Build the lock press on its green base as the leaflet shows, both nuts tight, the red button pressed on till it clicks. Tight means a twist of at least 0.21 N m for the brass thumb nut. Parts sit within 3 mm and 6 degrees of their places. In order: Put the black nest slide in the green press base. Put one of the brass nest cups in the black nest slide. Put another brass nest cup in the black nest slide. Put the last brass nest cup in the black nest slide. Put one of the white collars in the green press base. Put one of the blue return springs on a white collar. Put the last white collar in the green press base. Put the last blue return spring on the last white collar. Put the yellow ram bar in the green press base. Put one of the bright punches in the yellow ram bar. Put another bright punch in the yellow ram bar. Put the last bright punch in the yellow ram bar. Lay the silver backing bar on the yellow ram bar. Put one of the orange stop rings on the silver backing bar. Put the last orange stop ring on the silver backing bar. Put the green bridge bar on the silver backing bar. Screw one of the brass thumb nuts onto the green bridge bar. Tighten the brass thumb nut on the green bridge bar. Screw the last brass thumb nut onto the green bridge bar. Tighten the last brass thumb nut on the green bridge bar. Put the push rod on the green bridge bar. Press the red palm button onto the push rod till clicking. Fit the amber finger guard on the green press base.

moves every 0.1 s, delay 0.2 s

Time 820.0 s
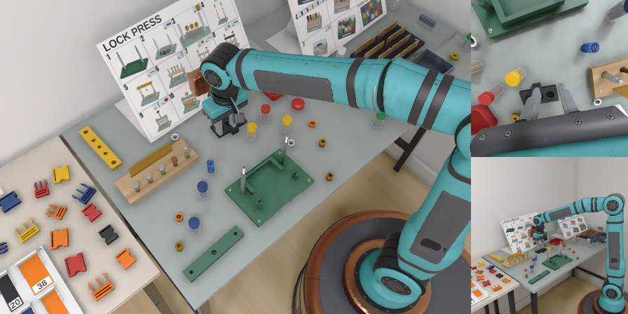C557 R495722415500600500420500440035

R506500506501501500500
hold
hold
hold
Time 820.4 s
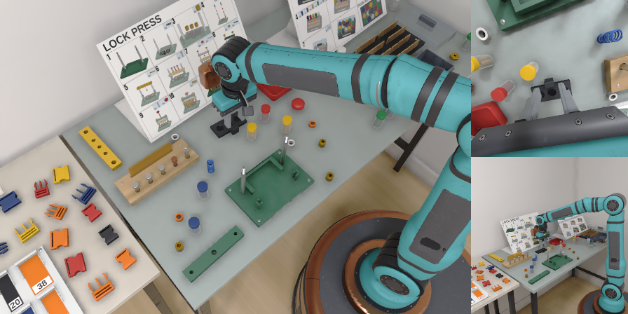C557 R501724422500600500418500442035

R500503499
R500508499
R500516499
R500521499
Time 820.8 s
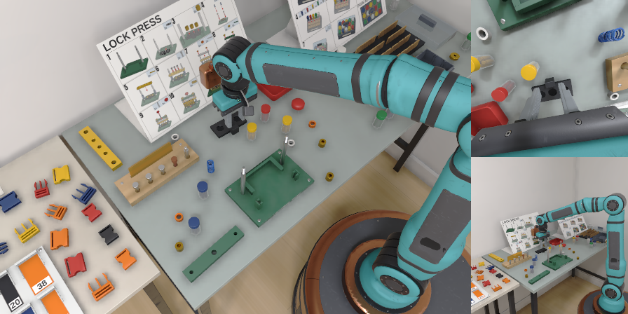C557 R501724422500600500418500442035

R500522499
R500518500
R501512500
hold
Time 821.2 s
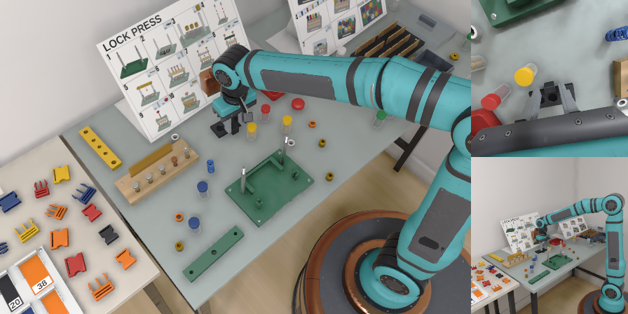C557 R501731422500600500418500442035

R501502499
hold
R500499499500499500465
hold
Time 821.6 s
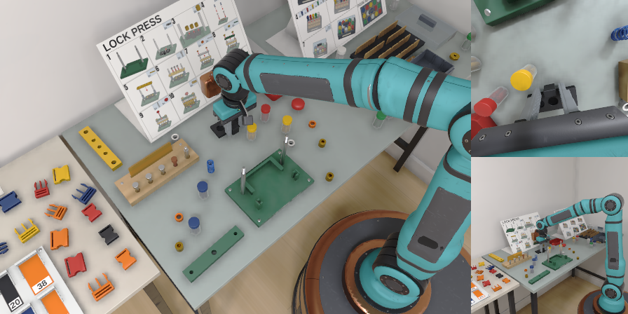C557 R501733422500600500418500442035

hold
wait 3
R501492500
R501482499
R502465497
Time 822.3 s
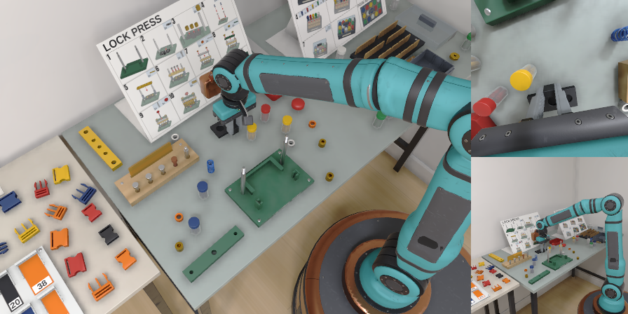C557 R501733422500600500419500442021

R504450493
R508438486500499500500
R513434479
R519435469500498500500
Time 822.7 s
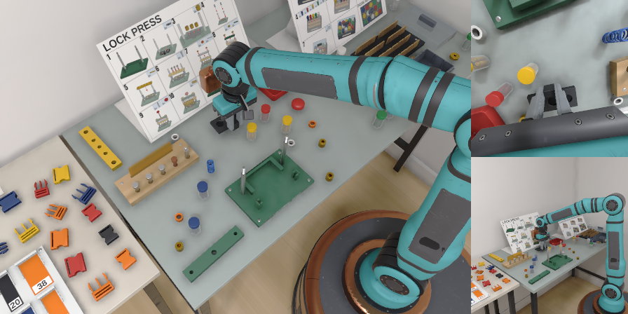C557 R501725421500600500419500442021

R524441460
R528449452500498500500
R531457446
R534465442499498500500
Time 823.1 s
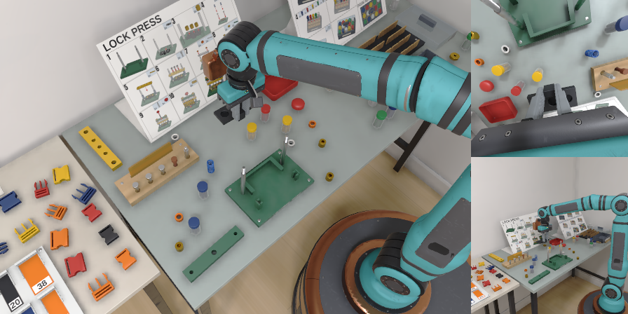C557 R506706413500600500420500440021

R535471439499498500500
R537477437499498500500
R537485436
R537500438500498500500
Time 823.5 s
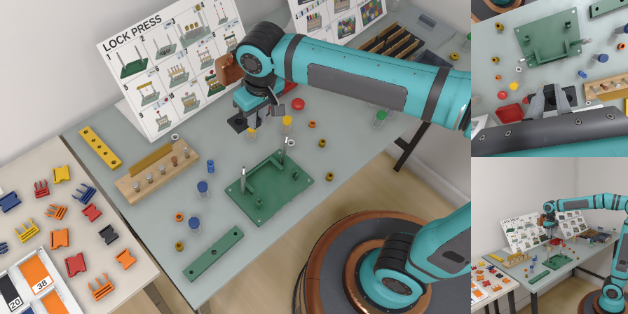C557 R516693396500600500421500439021

R535516441
R529537452499498500500
R522553464
R514564478499498500500
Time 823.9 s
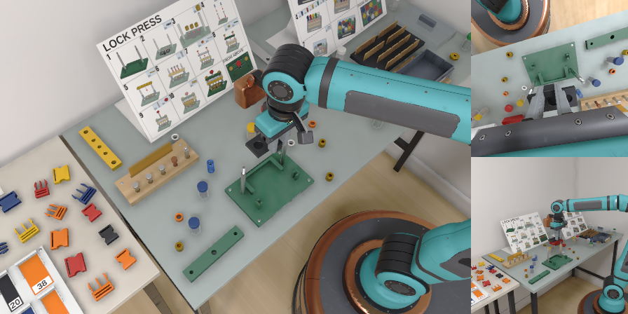C557 R525691379500600501422500438021

R508565488
R504553494
R502539497
R501522498
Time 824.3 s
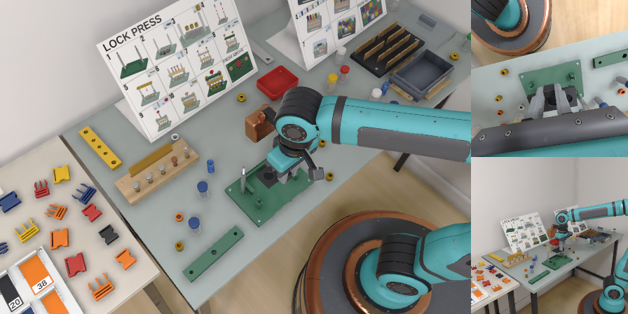C557 R532709368500600500423500436021

hold
hold
hold
R501499500
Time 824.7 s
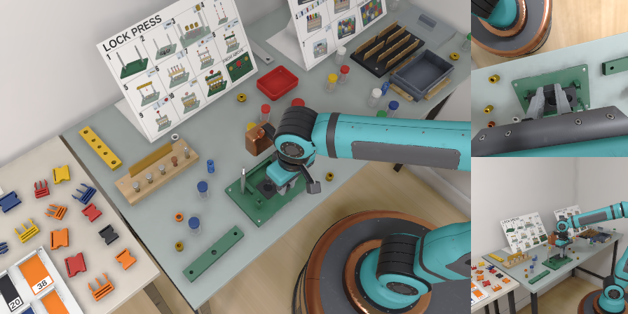C557 R532719367500600500423500436021

hold
R501501500
R501505500
R501510500
R501516501
R501518501
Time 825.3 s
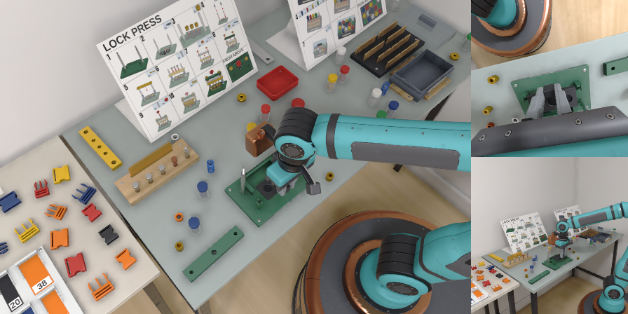C557 R532720367500600500423500436021

R501519500500500500500
R501516500
R499513501
R498509504
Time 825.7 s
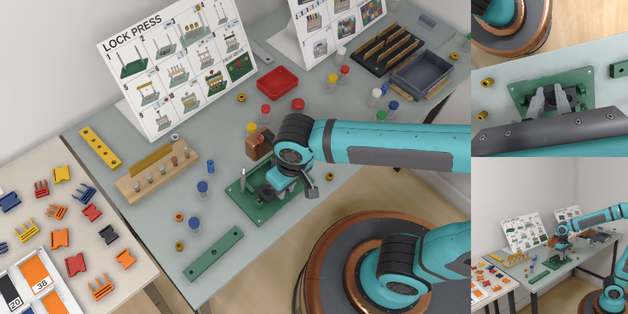C557 R532726367500600500423500436021

R496505506
R493501509500500500500
R491500511
R489499513
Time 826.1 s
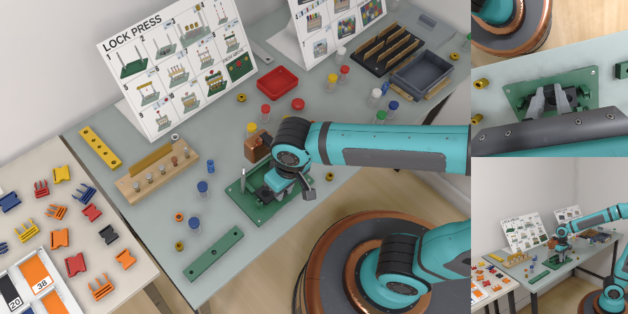C557 R532730368500600500423500436021

R488499515
R488499515
R488499514
R491499512
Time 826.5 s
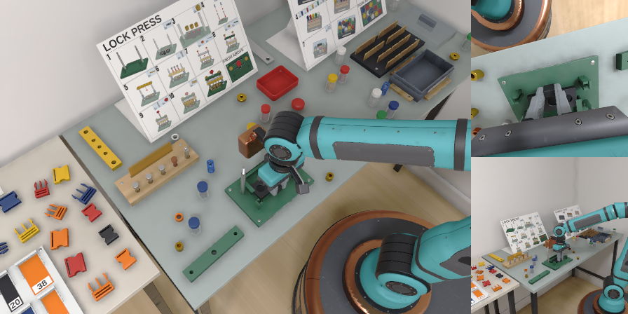C557 R528730372500600500424500436021

R494499508
hold
R499499502
hold
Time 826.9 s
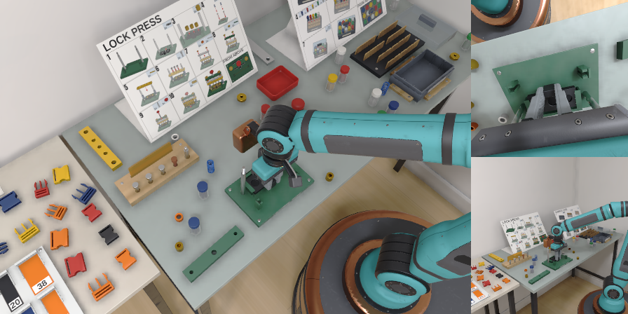C557 R525730376500600500424500435021

hold
hold
R500499500500500500510
R500499500500500500509
hold
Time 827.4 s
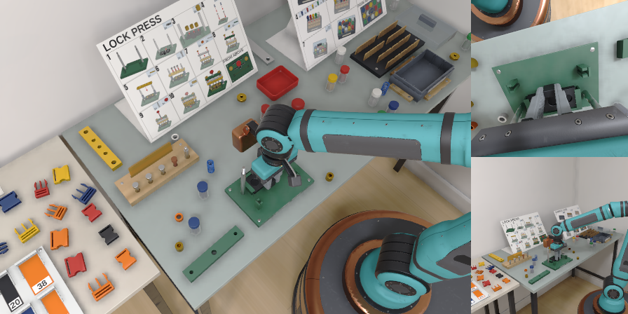C557 R525730376500600500424500435021

hold
R501496500
R501489500
R502476501
R504460502
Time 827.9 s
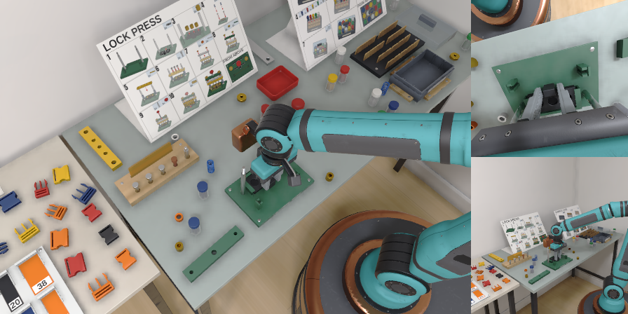C557 R525729377500600499424500435030

R510448508
R519443516
R529447526500500500503
R539456534
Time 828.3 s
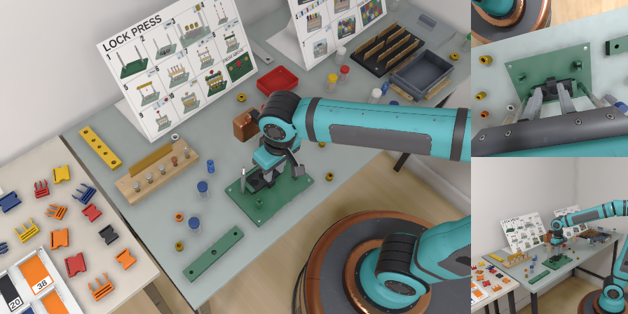C557 R526718378500600500424500435030

R546467541
R551479545
R553491547
R554502548
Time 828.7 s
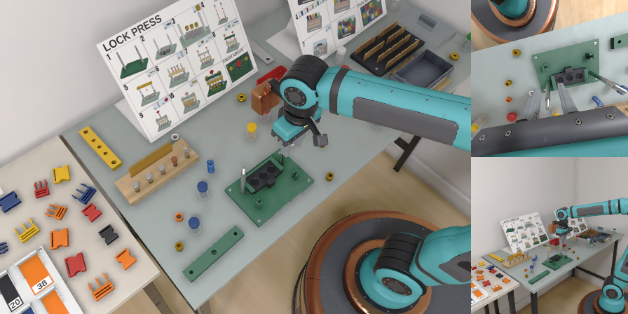C557 R537704388500600499424499435033

R552515546
R547530542
R539543533
R528553524
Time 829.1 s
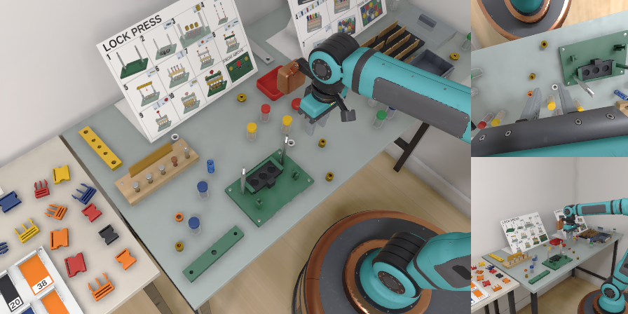C557 R552704401499600499424499436033

R518552515
R510543508
R505529503
hold
